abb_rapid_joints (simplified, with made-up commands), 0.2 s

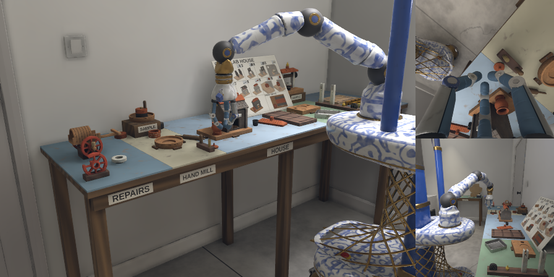R joints -54 52 18 61 -15 69 60, 329 533 93, 0 -1 -100, 98 19 0, 13, tips 0 -15 147, 13 7 147, -13 7 147. Torso joints 435. Base. Camera -685 1348 442, 77 -56 -29, -60 -80 -3
MoveAbsJ [-54.3,52.4,17.9,61.3,-15.3,68.7,60.2], v10, fine, tool0;
g_MoveTo 13.3;
Set_thumb [0.0,-14.7,146.8];
Set_index [12.8,7.3,146.7];
Set_middle [-12.5,7.3,146.6];
Set_torso [435.4];
Set_base [0.0,0.0,0.0];

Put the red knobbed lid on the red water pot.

MoveAbsJ [-54.0,58.8,16.8,49.8,-15.4,72.7,58.5], v300, fine, tool0;
g_MoveTo 13.2;
Set_thumb [0.0,-14.0,146.2];
Set_index [13.0,7.6,146.8];
Set_middle [-12.7,7.4,147.0];
